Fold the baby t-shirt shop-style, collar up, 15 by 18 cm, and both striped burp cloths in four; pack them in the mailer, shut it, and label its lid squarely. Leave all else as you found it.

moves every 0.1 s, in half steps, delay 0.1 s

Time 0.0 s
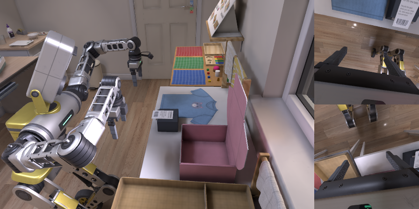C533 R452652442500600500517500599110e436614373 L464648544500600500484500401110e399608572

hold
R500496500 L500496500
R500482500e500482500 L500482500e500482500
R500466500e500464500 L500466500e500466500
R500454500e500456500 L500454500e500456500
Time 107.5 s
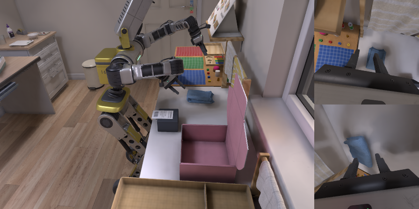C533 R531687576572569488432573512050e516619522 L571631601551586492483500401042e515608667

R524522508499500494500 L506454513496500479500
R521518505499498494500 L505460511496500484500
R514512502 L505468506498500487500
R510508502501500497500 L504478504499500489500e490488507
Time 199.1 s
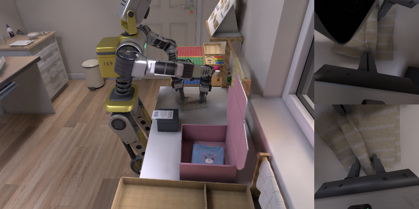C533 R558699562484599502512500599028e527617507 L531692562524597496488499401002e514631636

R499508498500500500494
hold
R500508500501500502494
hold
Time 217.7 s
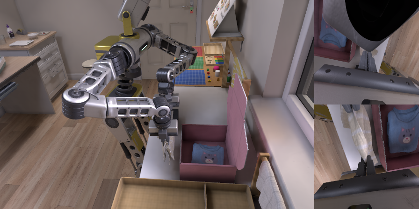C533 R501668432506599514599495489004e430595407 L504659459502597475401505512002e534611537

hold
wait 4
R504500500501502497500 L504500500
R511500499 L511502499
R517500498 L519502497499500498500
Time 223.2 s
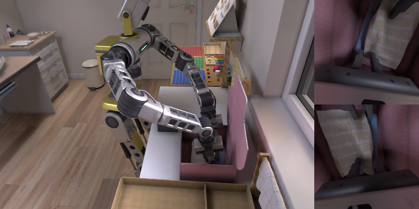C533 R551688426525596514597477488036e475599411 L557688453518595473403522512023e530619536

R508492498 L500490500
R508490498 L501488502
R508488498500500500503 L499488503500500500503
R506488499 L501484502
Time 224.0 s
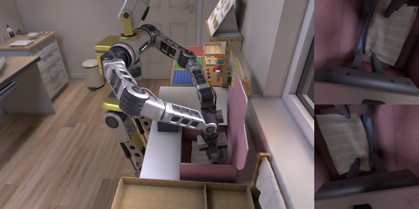C533 R553683426525596513597477488039e476597411 L557682454519595473403522512026e534616539

L500496500
hold
hold
R500494500 L499492503
R500484500 L498482505500500500503
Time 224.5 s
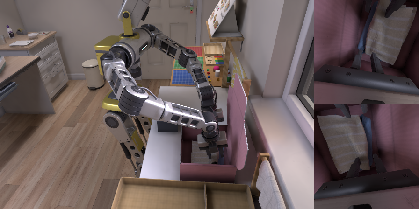C533 R553682426525596513597477488039e476597411 L557681454518595473403522512026e535615539

R499470503 L497470508
R496462506 L496460511498500501500
R493456508 L496454518
R492452511498500501503 L493450521498500501505
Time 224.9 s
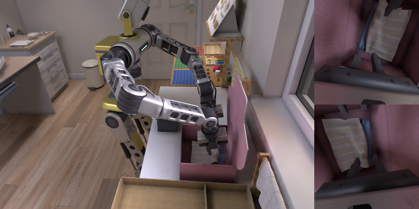C533 R553675427525596513597477488039e473593410 L557673456518594473403522511029e539612544

R489452514 L490452525500500500500
R485452519e482470496 L492454529500500500503
R479454524 L489456532e525474532
R477456530 L488456535
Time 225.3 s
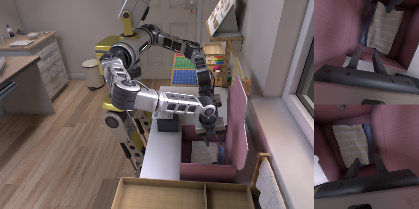C533 R551666430525596512597477488042e470589409 L555664461518594472403522511037e544609549

R476464528 L490462534
R477470525 L491470531501500502503
R481478521 L493478526
R487484515 L496484518
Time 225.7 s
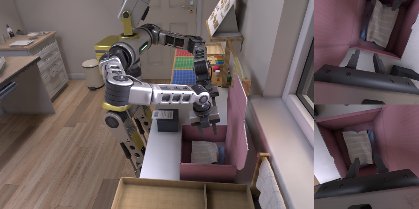C533 R545657436525596512597477488042e465585408 L553656469518594472403522511040e548604556

R493492508 L497492508
hold
hold
R499492507 L498494510502500499500
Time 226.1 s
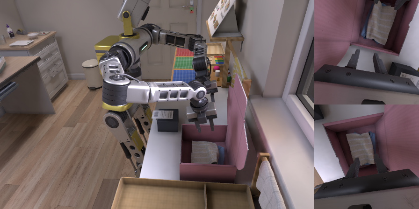C533 R543655438524596513597477488042e464585407 L552653471518594472403522511040e549603558

R495482516499500498500 L496482524504500498500
R492472524497500495500 L495470538504498498500
R491464531495500494500 L496462549506498499503
R496454540495502494500 L498454559508498498500
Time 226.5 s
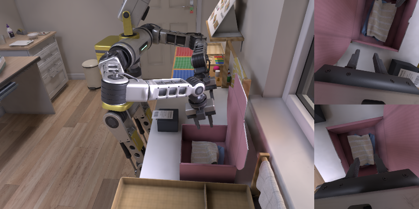C533 R542650442527596511596474488042e463583407 L551649478519595475403523511043e552600564

R498450546496502493500 L501446564508498498500
R501448547496500493500 L502446566508498498500
R503448546494500492500 L504446565508498498500
R505448545494502492500 L507446563508498498500e506462544
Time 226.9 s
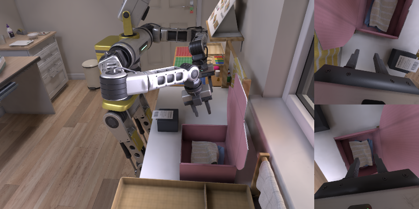C533 R542639451532594507594469489042e465579409 L551637492521596481403524511043e554594574

R507448546494502492500 L509446563508498498500
R512446546496500491500 L511446562508498498500
R515446548496500491500 L515446562509498500500
R523440551495502489500e534456528 L522442563509500500500
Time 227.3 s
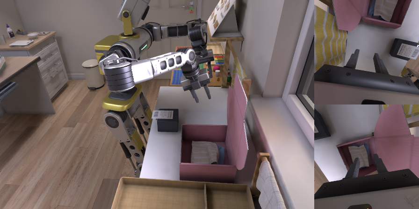C533 R543629460538593503592463489042e469574411 L553626504523596485404524511043e555588581

R530434556496502487500 L531438563507500501500e493456548
R539432556495502485500 L540434563508498503500e488442551
R547434553495502485500 L548436561508498503500e483440547
R553440547495502485500 L555444551507498501500e484454535
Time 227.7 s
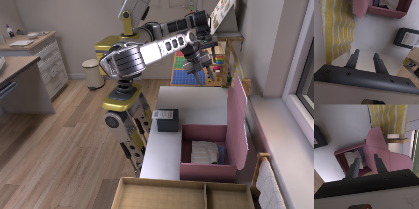C533 R550615472547588499588453490042e477564418 L560613518522597491403523512043e553578592

R556450539495502485500 L557454543507498501500e485460523
R557466525496502487500 L558470531505498502500e487466511
R558482513496502487500 L558484518505498502500e495482498
R564500502496500488500 L564500506e503502487
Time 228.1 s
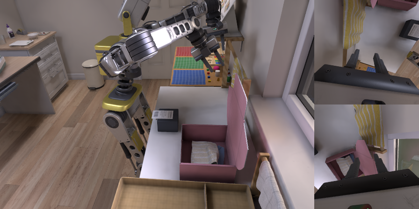C533 R564603481557582494582443490042e488557429 L574602528520598497403521511043e550569597

R570516496499500489500 L569514499501500502500e506510481
R570526492500500491500 L570524496502500504500
R565530492499500494500 L563528495
R550526493500500496500 L548526494500500500500
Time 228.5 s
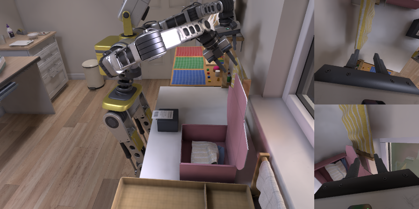C533 R579607480562578493577437491042e495561433 L589605528518598499402518512043e552571592

R536520495 L535520494
R517512498 L518510496
R504504498499500498500 L504502500500500500500
hold
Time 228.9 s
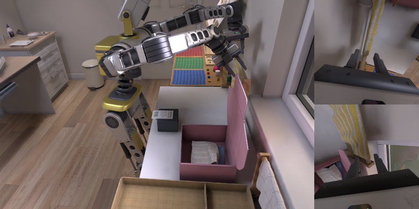C533 R585611480563577493577436491042e498563434 L595609527518598499402518512043e552573590

hold
hold
hold
R503502501 L502504499
R504504500 L502508499
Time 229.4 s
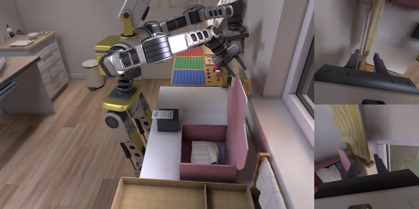C533 R585611479564577492576436491042e498563434 L595609527518598498402518512043e552573590

R508510498 L502512499
R510512497 L502514499
R511514499 L502516499
R512514501 L504518500498500501500
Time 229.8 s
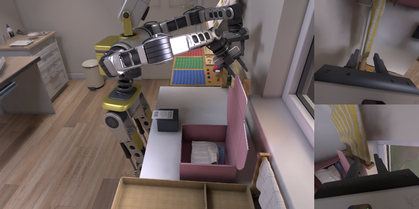C533 R587613479564577492576436491042e499564434 L595612527518598498402518512043e553574590

R513516500 L504520500
R514516497 L504520500
R513514498 L504518500
R509510500 L502516499
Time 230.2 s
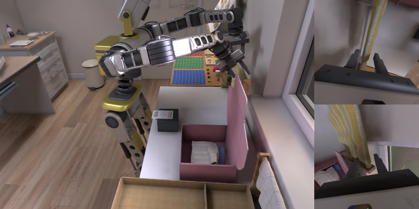C533 R590617479564577492576436491042e501567436 L596616527517598498402517511043e553577590

R506508499 L502512499
R504506500 L502508499
hold
hold
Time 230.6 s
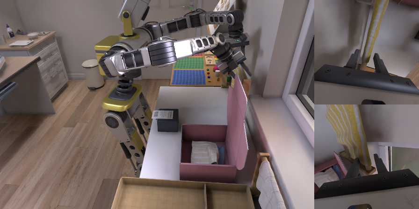C533 R591618479564577492576436491042e502567436 L597618527517598498402517511043e553578590

R500500500
hold
R502500499502500499497 L500500500500500500497
hold
R500500500500500500497 L500500500500500500497
hold
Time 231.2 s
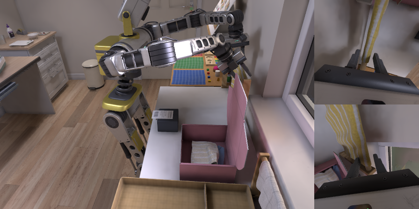C533 R591618479564576493576436491036e502568436 L596618527517598498402517511037e553578590

L500500500500500500497
R500500500500500500497
L500500500500500500497
R500500500500500500497
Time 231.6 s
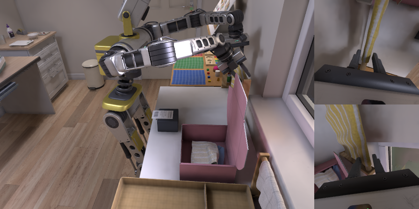C533 R591618479564577493576436491033e502568436 L596618527517598498402517511031e553578590

L500500500500500500497
R500500500500500500497
L500500500500500500497
R500500500500500500497
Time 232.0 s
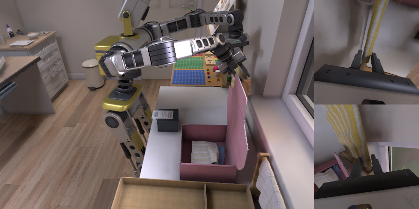C533 R591618479564577493576436491027e502568436 L596618527517598498402517511025e553578590

L500500500500500500497
R500500500500500500497
L500500500500500500497
R500498500500500500497
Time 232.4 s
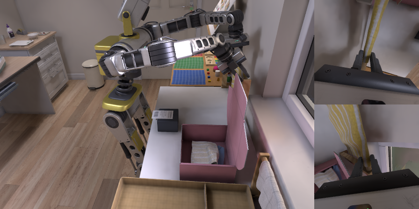C533 R591618479564577493576436491022e502568436 L596618527517598498402517511021e553578590

L500500500500500500497
R502500499500500500497
R502500499
hold
hold
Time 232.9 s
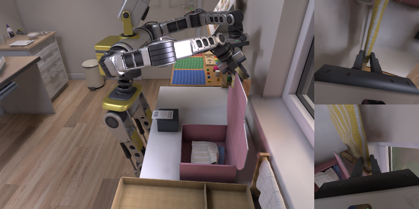C533 R591618479564577493576436491021e502568436 L596618527517599498402517512021e553578590

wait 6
R500498500 L500498500
hold
R500498500 L500496500
hold
R498496501
L498494501
R497496499499500498497
L498492501
R496496502
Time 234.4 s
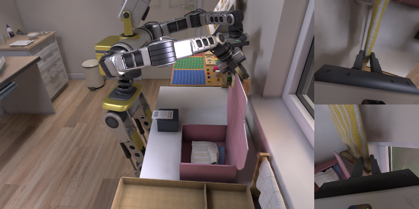C533 R591618479564577493576436491020e502567436 L596618527517599498402517512021e553578590

R496494500 L498492501
L498492501
R496494500
R496494500 L498494501
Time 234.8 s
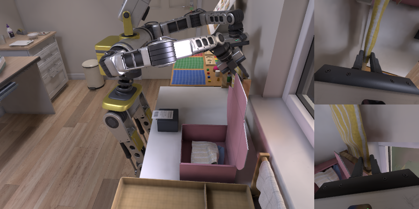C533 R591618479564577493576436491020e501567436 L596617527517599498402517512021e553578591

R496494502 L500494500500500500497
R498496501500500500497 L500498500500500500497
R500500500500500500497 L500502500500500500497
R500500500 L500502500500500500497
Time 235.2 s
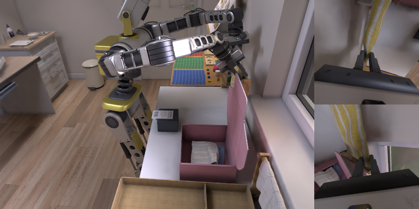C533 R590616479564576492576435491018e501567435 L596616527517598497402518512016e553577590

R500500500 L500502500500500500497
R498500501 L500502500500500500497
R500500500500500500497 L500502500501500502497
R500500500
